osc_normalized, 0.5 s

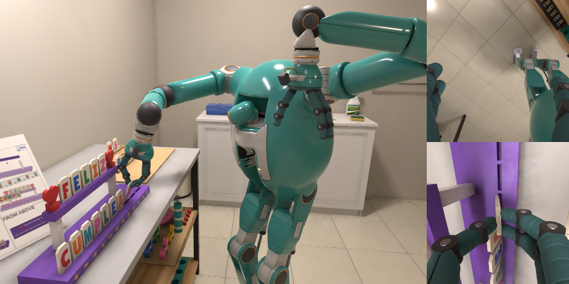R 561 -64 101, 23 -23 -95, -71 62 -32, 2, tips 0 -9 145, 12 10 146, -12 10 146. L 272 354 325, 0 0 -100, 0 -100 0, 126, tips 0 75 145, 12 -74 147, -12 -74 147. Base. Camera 849 827 488, -54 -79 -27, -83 56 0

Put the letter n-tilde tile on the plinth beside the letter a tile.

[-0.023, 0.024, -0.032, 0.000, 0.000, 0.000, 1.00, 0.000, 0.000, 0.000, 0.000, 0.000, 0.000, 0.000, 0.000, 0.000, 0.000, 0.000, 0.000, 0.000, 0.000, 0.000, -1.00, 0.000, 0.000, 0.000, 0.000, 0.000, 0.000, 0.000, 0.000, 0.000, 0.000, 0.000, 0.000]
